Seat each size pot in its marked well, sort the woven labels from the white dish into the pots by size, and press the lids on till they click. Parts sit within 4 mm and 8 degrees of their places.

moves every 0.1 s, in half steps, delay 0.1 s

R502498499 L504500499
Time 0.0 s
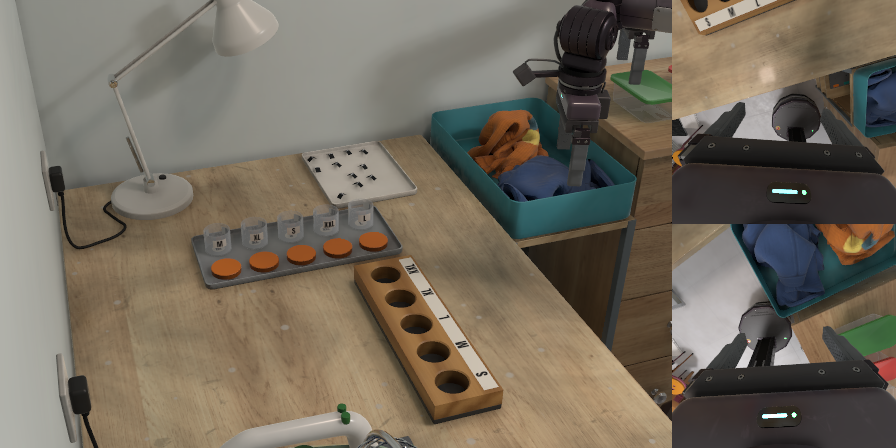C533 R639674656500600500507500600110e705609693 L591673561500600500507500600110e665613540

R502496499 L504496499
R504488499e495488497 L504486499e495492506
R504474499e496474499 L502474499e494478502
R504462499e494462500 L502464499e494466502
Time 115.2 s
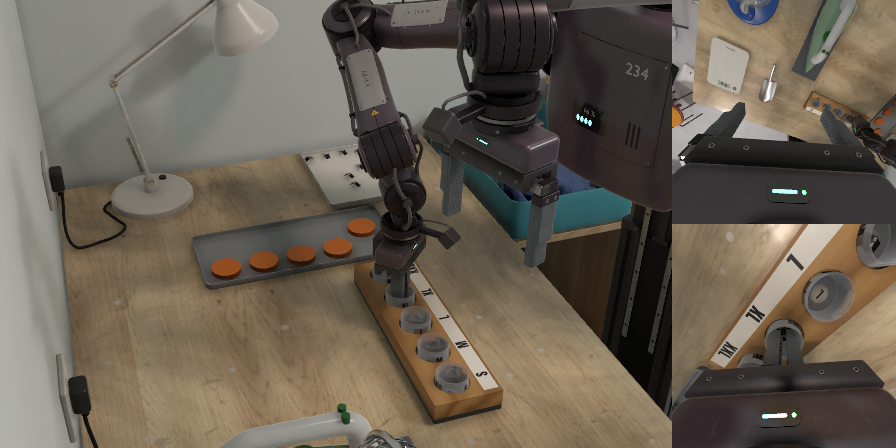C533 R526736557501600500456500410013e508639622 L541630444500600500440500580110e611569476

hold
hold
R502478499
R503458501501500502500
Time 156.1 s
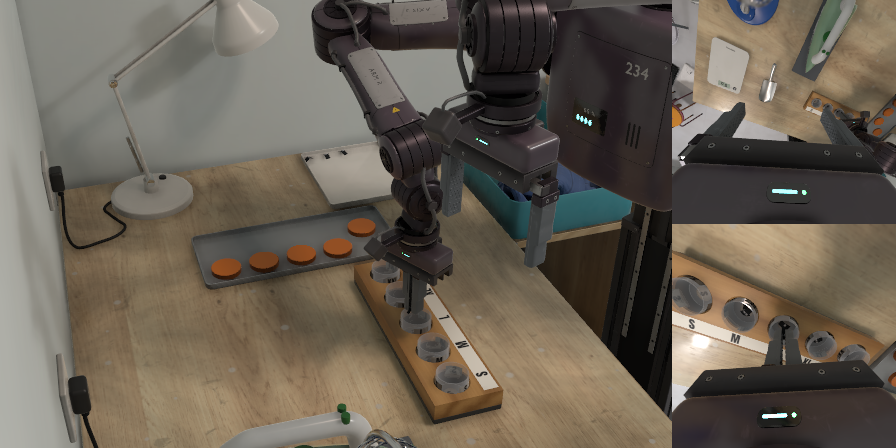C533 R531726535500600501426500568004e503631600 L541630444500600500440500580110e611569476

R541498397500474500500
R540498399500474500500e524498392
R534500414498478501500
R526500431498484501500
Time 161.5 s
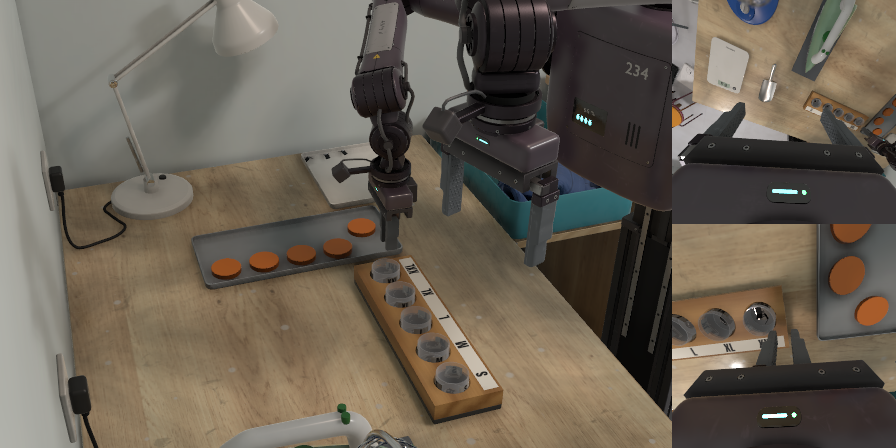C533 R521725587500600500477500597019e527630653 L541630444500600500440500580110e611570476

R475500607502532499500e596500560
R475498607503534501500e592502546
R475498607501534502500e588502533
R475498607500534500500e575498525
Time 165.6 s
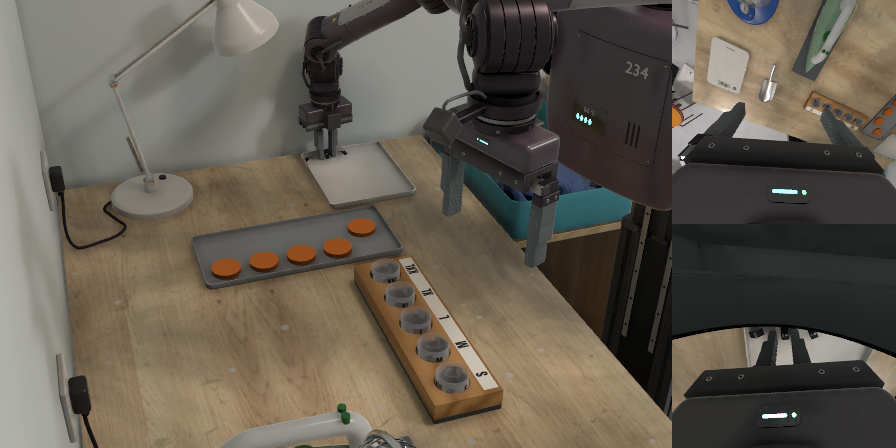C533 R492743700500600500589500545018e547633666 L541630444500600500440500580110e611570476

hold
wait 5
R504496501
hold
hold
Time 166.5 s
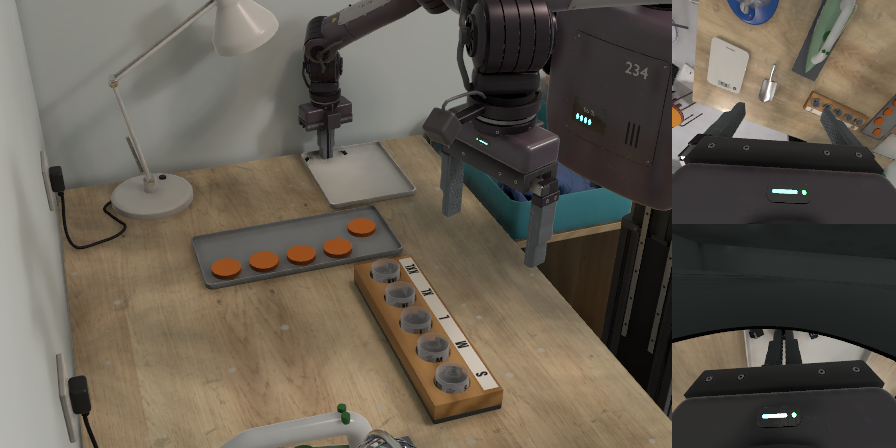C533 R492743700500600500589500545004e547633666 L541630444500600500440500580110e611570476

hold
R504476499
R503452497
R506434492e530492514
R509428481
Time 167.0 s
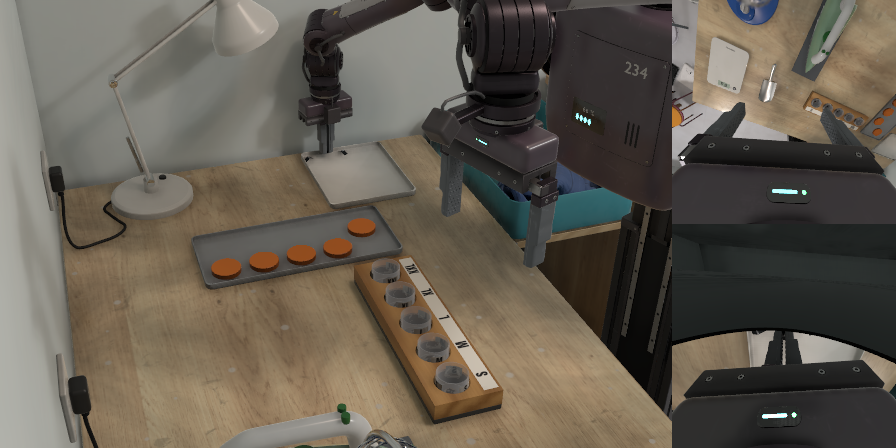C533 R492738700500600500589500545004e549631667 L541630444500600500440500580110e611570476

R517444453
R524468423
R526486404500492500500
R530494394500482500500
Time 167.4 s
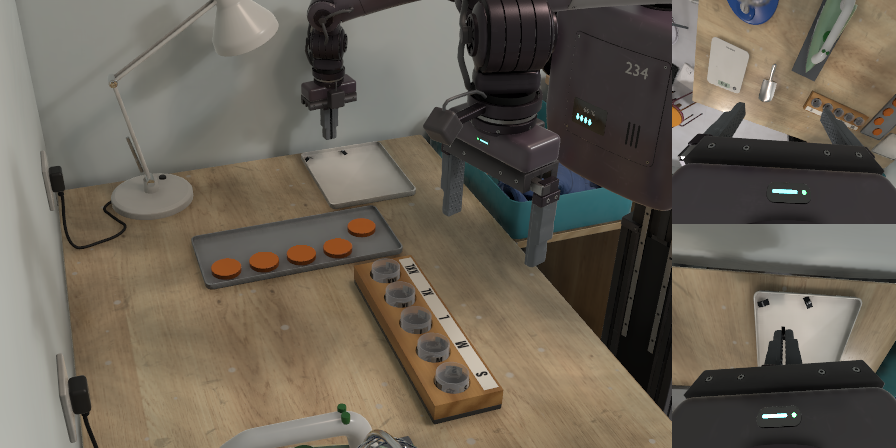C533 R495727690500600500589500545004e561629671 L541630444500600500440500580110e611570476

R529498392500472500500
R529500392497466499500e519502500
R530500394497464499500e509504501
R531498394500462500500e504502501
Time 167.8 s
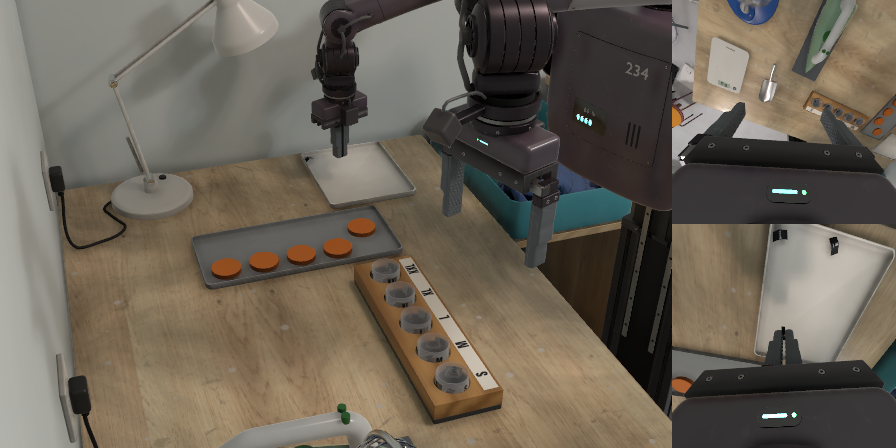C533 R501726667500600500579500561004e569629672 L541630444500600500440500580110e611570476

R531498394500462500500e496500499
R531498394498462501500e482500497
R530498394497462499500e472500496
R530500394499462498500e461502496
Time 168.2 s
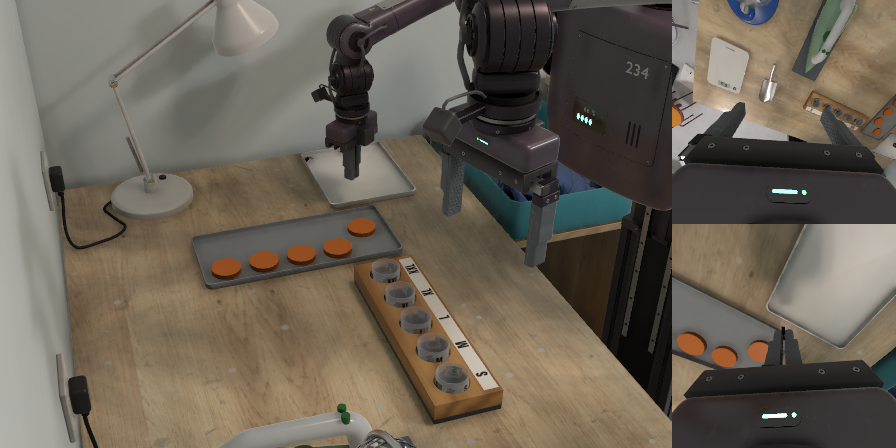C533 R507726644499600500558500581004e569629672 L541630444500600500440500580110e611570476

R530500394500462500500e451504490
R530498394500462500500e439502488
R531498394500464500500e429506481
R531498394498462501500
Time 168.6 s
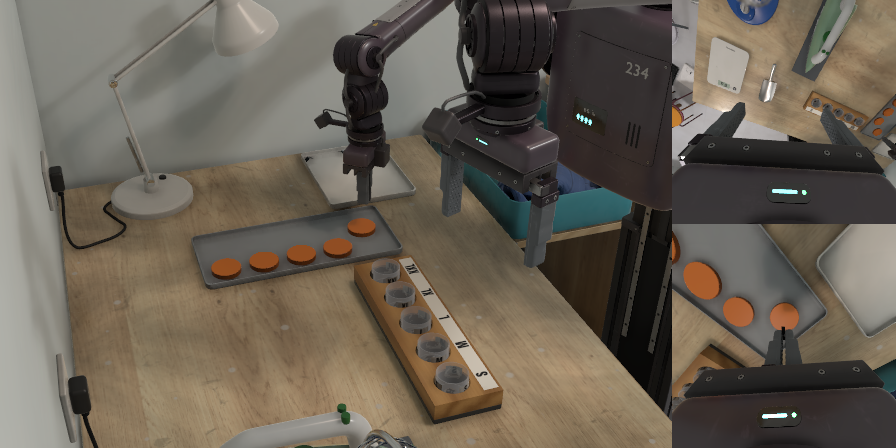C533 R513726620500600500532500595004e559629670 L541630444500600500440500580110e611570476

R530498394498462501500
R530498396499464498500
R530498396500464500500
R530498394500462500500
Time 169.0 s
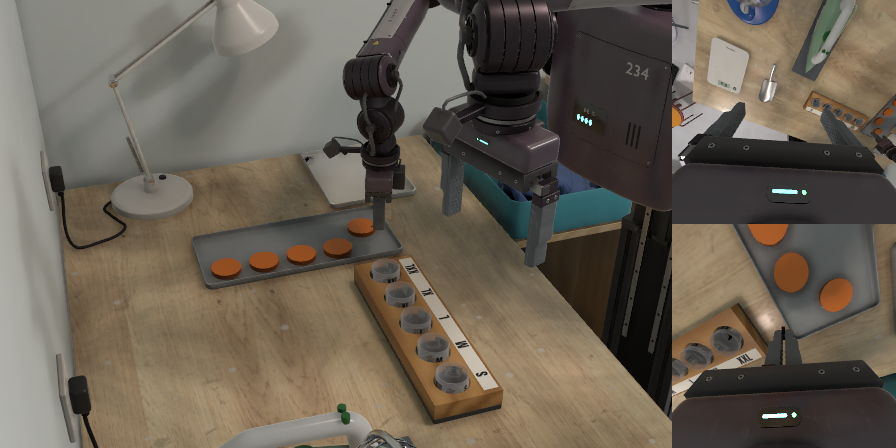C533 R519726597500600500504500600004e539630662 L541630444500600500440500580110e611570476

R531498392500462500500
R529498392498462501500e405500392
R530498394498462501500
R530498394500462500500
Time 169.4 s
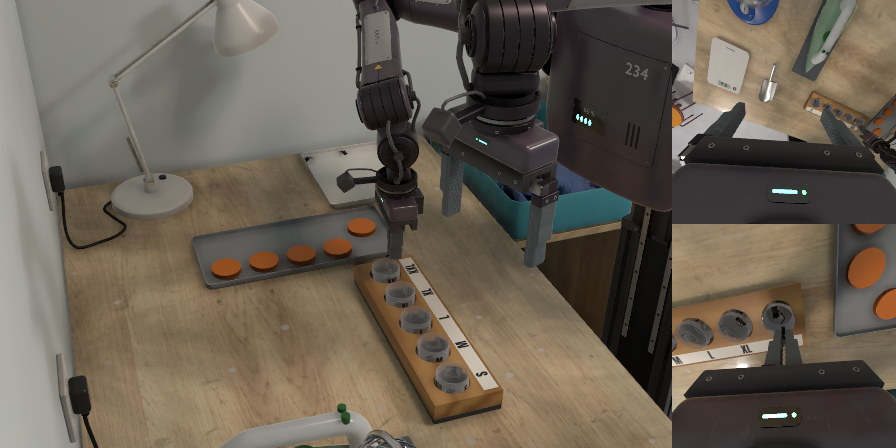C533 R525726574500600500476500597004e517631641 L541630444500600500440500580110e611570476

R531498394499462498500
R531498394499462498500
R532498396498462501500e475502374
R531498394498462501500e487496372
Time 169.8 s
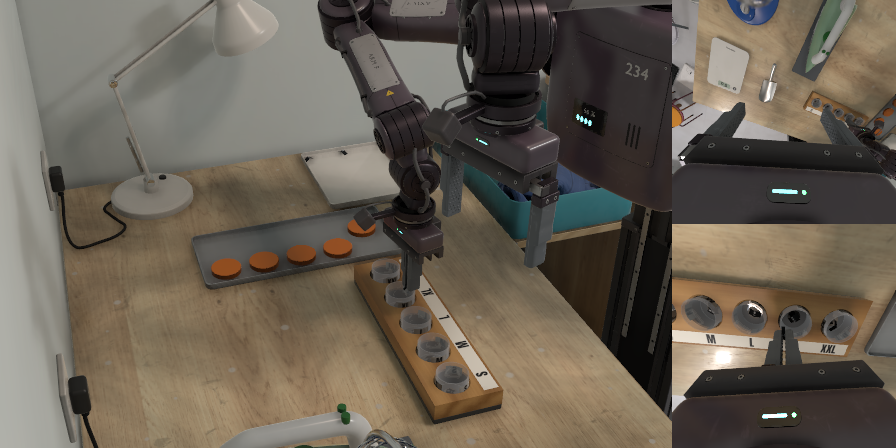C533 R531726550501600500449500586004e505632614 L541630444500600500440500580110e611569476

R530498394500462500500
R530498394500462500500
R532498396498462501500
R531498398498464501500
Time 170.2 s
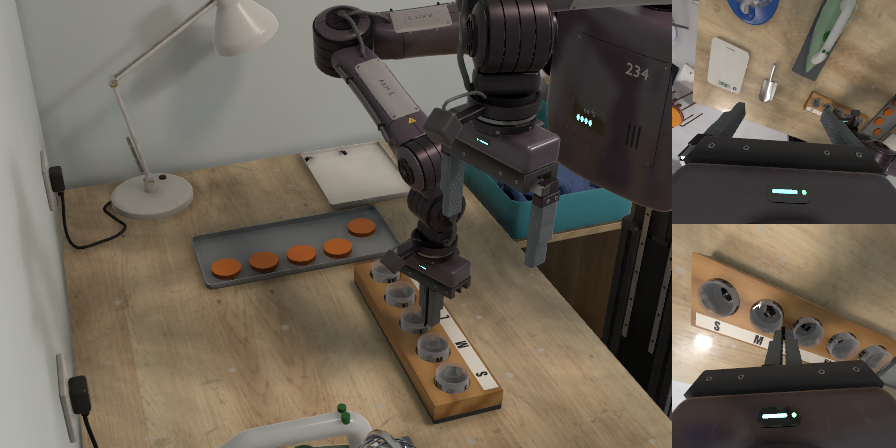C533 R537726527500600501426500568004e504632587 L541630444500600500440500580110e611569476

R525500412498470501500
R520500431500478500500e525494433
R511502457498488501500
R506504479
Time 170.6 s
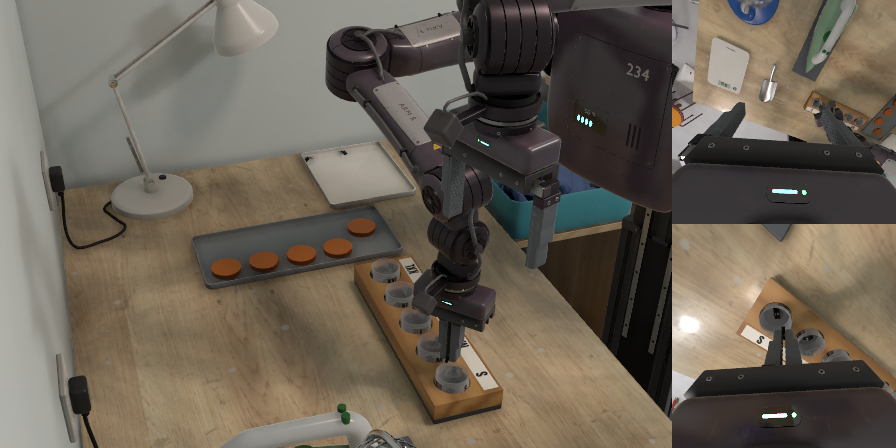C533 R543726507500600501413500549004e510632568 L541630443500600500440500580110e611569476

R503504495
hold
R501500502
hold
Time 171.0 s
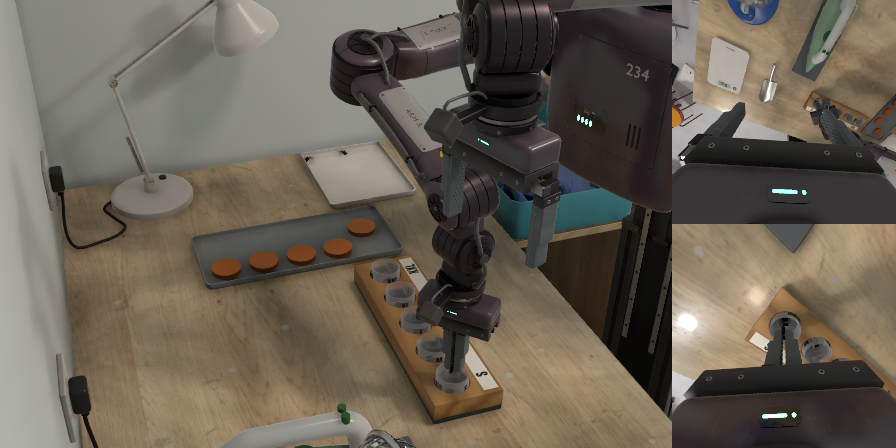C533 R543727504500600500412500548004e511632565 L541630444500600500440500580110e611569476

hold
hold
R499498504
R499500504
R499500504
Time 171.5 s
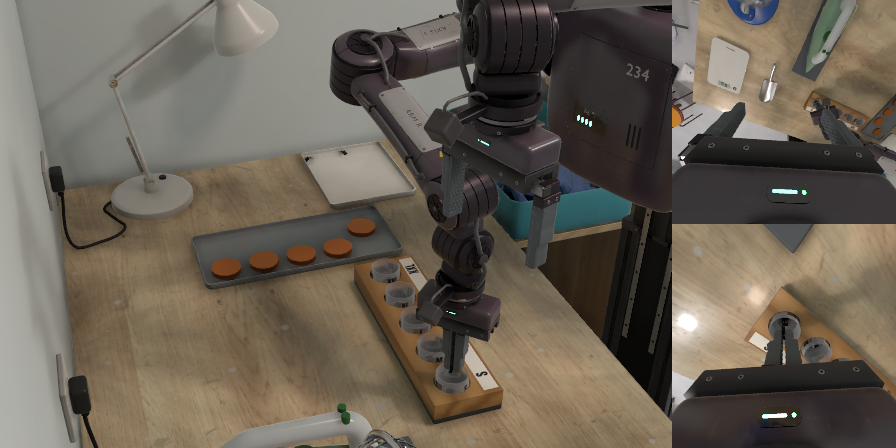C533 R543727504500600500412500548004e511632565 L541630444500600500440500580110e611569476

hold
hold
hold
R503512501
R501526502
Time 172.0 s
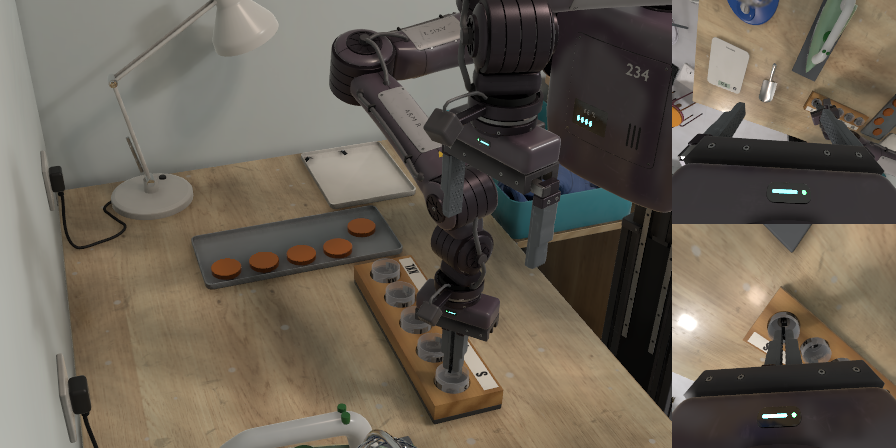C533 R543727505500600500412500548004e510632565 L541630444500600500440500580110e611569476

R501532502
R503530501500500500500
R503522501
R501514502500500500510
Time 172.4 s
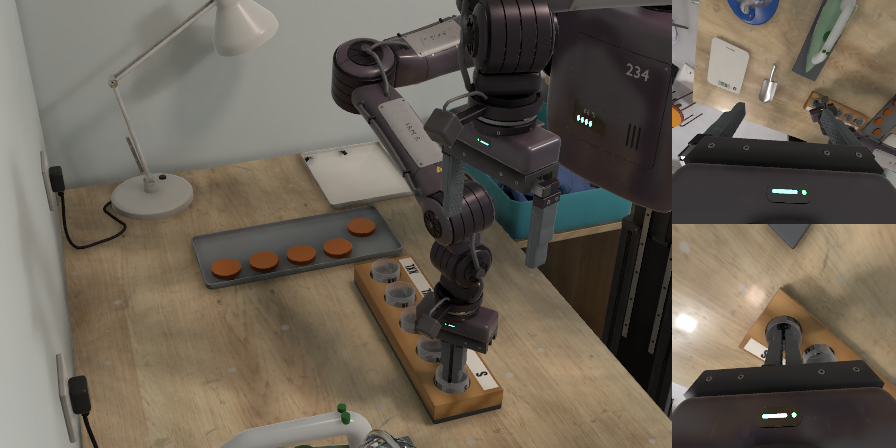C533 R543734505500600500412500548004e511636565 L541630444500600500440500580110e611569476

hold
hold
hold
hold
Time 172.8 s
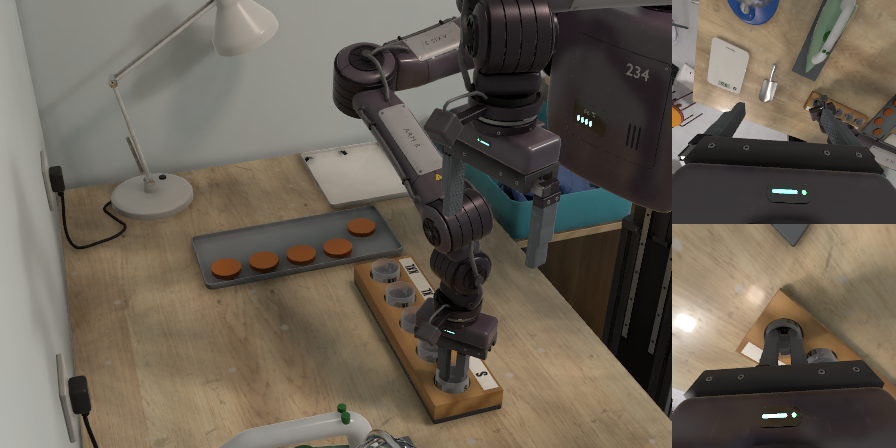C533 R543736505500600500412500548014e511637564 L541630444500600500440500580110e611569476

hold
R501478502
R501456504
R499452509
R495458518500502500500
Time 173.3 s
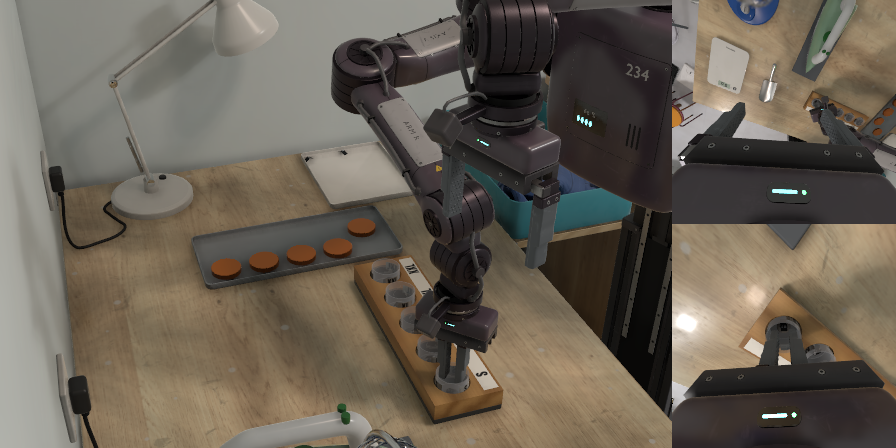C533 R543731505500600500412500548014e511635565 L541630443500600500440500580110e611569476

R483474547500508500500e480480544
R471488574500516500508
R462496594500524500500
R461500602500530500500
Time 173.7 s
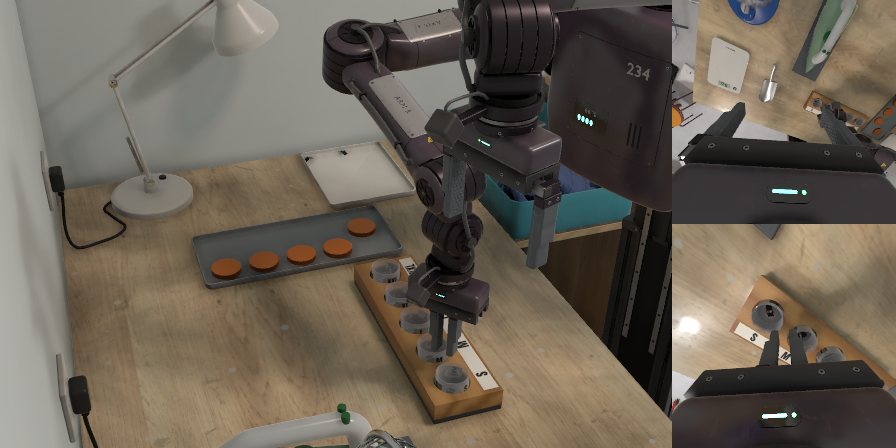C533 R539725514500600500415500553014e507631575 L541630443500600500440500580110e611569475

R460500605500532500500
R460498605502534499500e494492609
R462498604502534499500e504490612
R461498602500534500500e516494617
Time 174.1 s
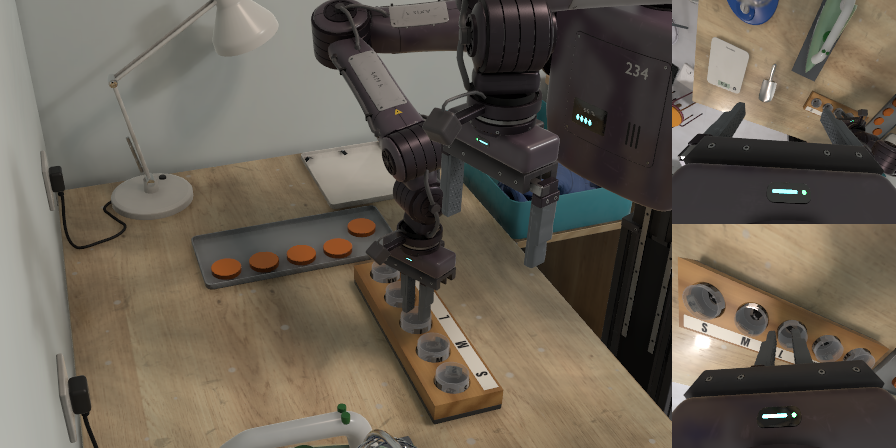C533 R530725537500600500430500572022e503631600 L541630444500600500440500580110e611569476

R462500604500534500500
R462500606500534500500
R466500605503532501500
R469498606503532501500
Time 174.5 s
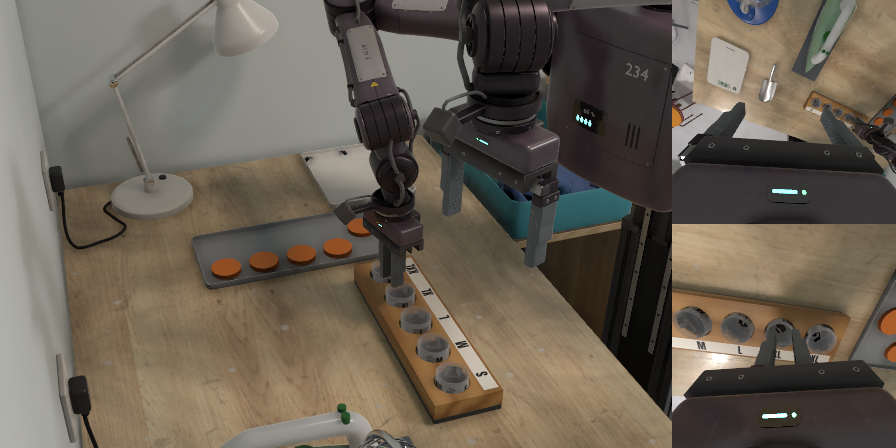C533 R521725560501600499451501587022e509630628 L541630444500600500440500580110e611570476

R471498608500534500500
R475498607500534500500
R477498608502534499500
R480498609503532501500
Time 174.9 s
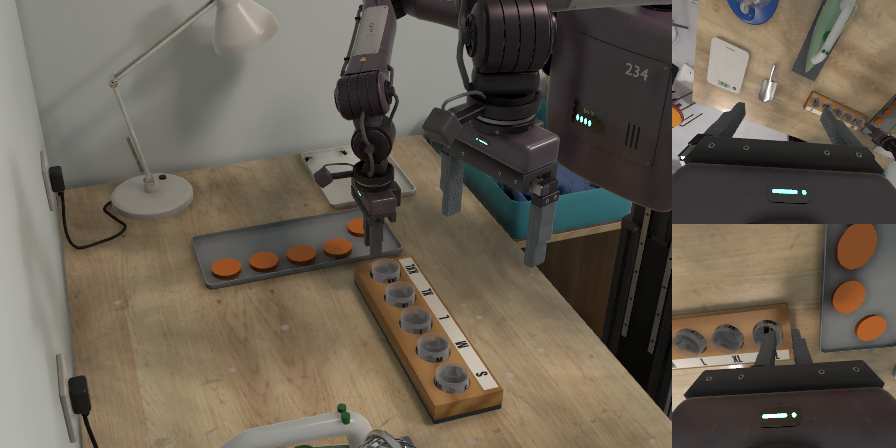C533 R514725583500600499475501597022e525630651 L541630444500600500440500580110e611570476

R484500608501532502500
R486500609500534500500e594506552
R489498611500534500500
R491498610500534500500
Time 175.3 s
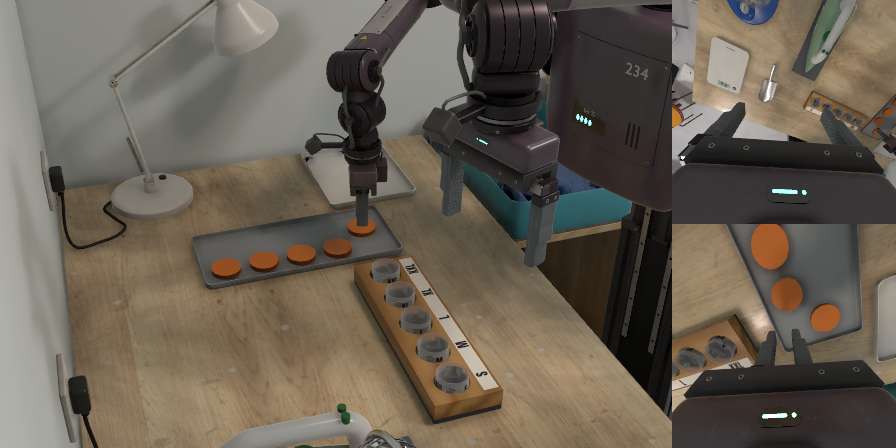C533 R510725607500600500500500600022e546630666 L541630444500600500440500580110e611570476

R493500609502534499500e562482522
R492498607503532501500
R491498610503532501500
R491498612500534500500
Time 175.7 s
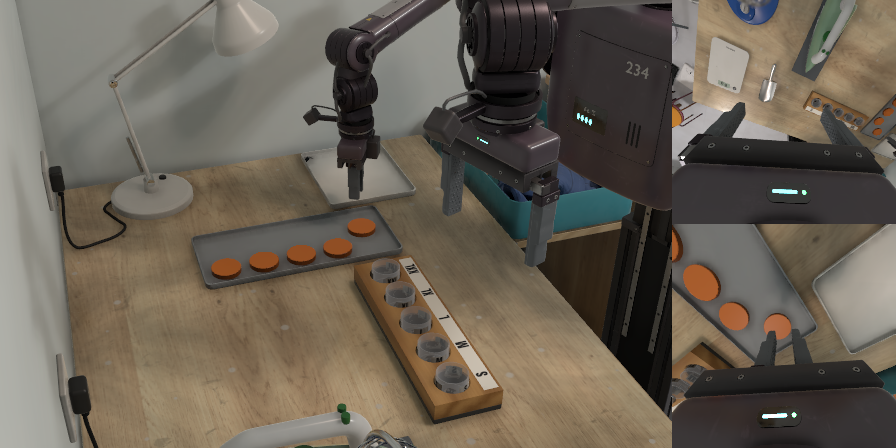C533 R508725631500600500525500597022e563628671 L541630444500600500440500580110e611570476

R493498609500534500500
R493498609501534502500e524498503
R493498609501532502500e515506500
R493498609500532500500
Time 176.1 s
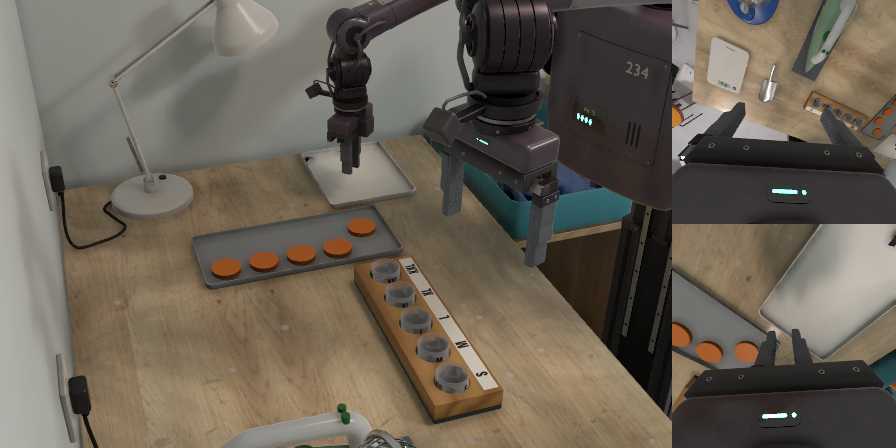C533 R505725656500600500549500587022e571626673 L541630444500600500440500580110e611569476

R493498609502534499500
R493498609502534499500
R493498609500532500500
R492500607501532502500
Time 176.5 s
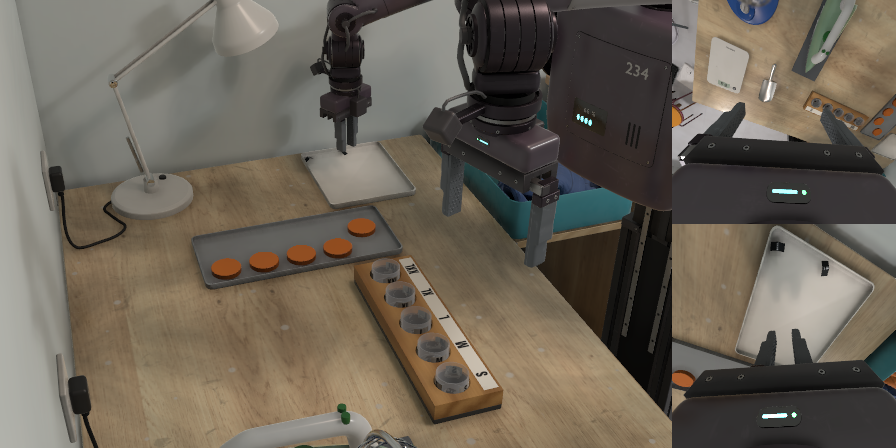C533 R503725680501600500570500572022e570626672 L541630444500600500440500580110e611570476

R493512597503534501500
R496528579502532499500
R498544547502526499500
R499552517503520501500e474530491
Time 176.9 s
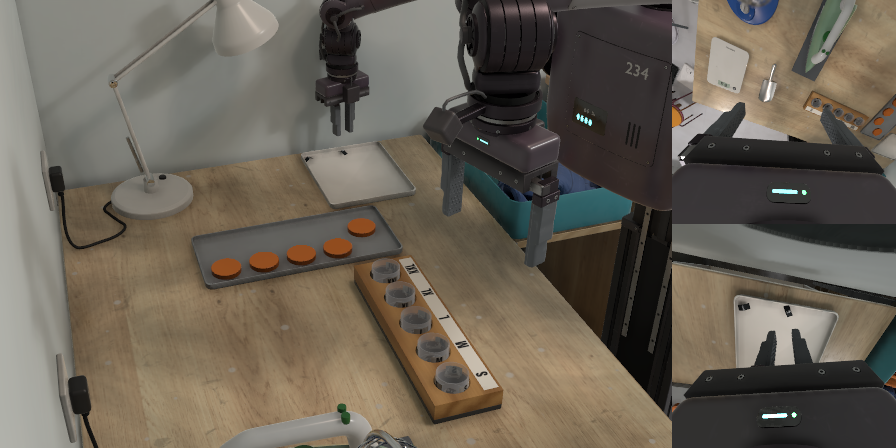C533 R501729702501600499585500552022e561628671 L541630444500600500440500580110e611570476

R501540504501512502500e484528495
R504522499
R504510499
R504502499
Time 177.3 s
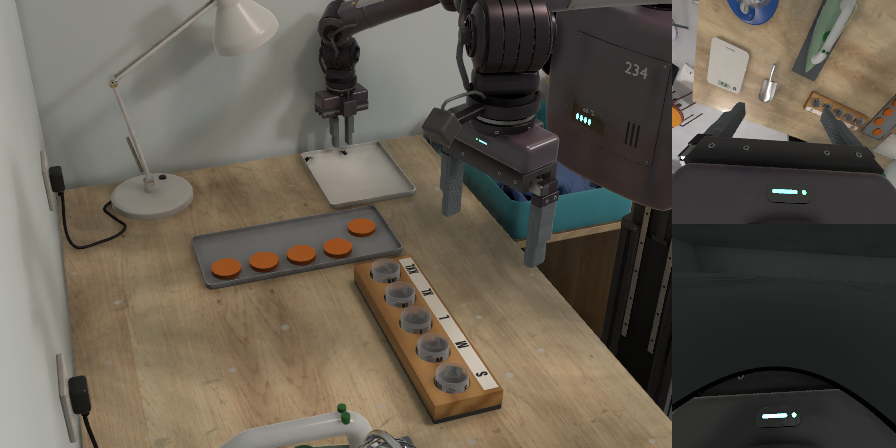C533 R501738704500600500590500544022e558633670 L541630444500600500440500580110e611570476

hold
hold
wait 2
R505498496
hold
